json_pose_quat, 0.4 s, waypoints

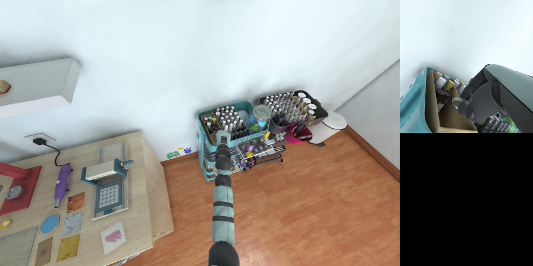R 640 -257 819, 57 -24 -79, 72 -31 62, 5, tips 15 34 124, 21 54 125, 5 54 125, -12 43 55, -28 40 51. Base. Head -17 57. Camera 267 -21 1508, 52 -16 -84, -30 -96 0
{"arm": {"position": [0.640, -0.257, 0.819], "rotation": [0.271, 0.789, 0.521, 0.180], "gripper": 0.005, "thumb": [0.015, 0.034, 0.124], "index": [0.021, 0.054, 0.125], "middle": [0.005, 0.054, 0.125], "ring": [-0.012, 0.043, 0.055], "little": [-0.028, 0.040, 0.051]}, "base": [0.000, 0.000, 0.000], "head": [-0.300, 1.001]}

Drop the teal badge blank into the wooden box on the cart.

{"arm": {"position": [0.637, -0.255, 0.831], "rotation": [0.277, 0.787, 0.521, 0.183], "gripper": 0.022, "thumb": [0.015, 0.024, 0.124], "index": [0.022, 0.065, 0.125], "middle": [0.005, 0.065, 0.125], "ring": [-0.012, 0.042, 0.059], "little": [-0.028, 0.039, 0.054]}}
